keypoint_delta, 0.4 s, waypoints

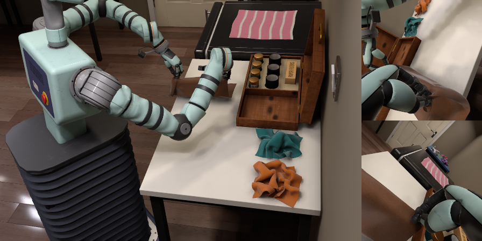R 81 981 1476, 4 99 15, 28 -16 95, 0, tips 12 47 99, 18 36 101, 3 47 106. L -120 982 1523, 3 99 15, -83 -5 55, 0, tips 11 -38 103, 18 -46 106, 4 -43 104. Base. Camera 1087, -6 62 78, 100 10 0

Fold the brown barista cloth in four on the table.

R502512510506498520506494520t504513491i498492495m501489494 L503512509504495522504497522t505474485i497521488m500509496
